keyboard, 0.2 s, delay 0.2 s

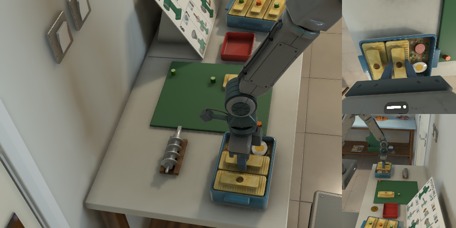R 58 979 760, 1 100 0, 26 0 97, 32. Base. Camera 1047, -9 72 69, 99 13 0

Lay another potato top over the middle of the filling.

> z15
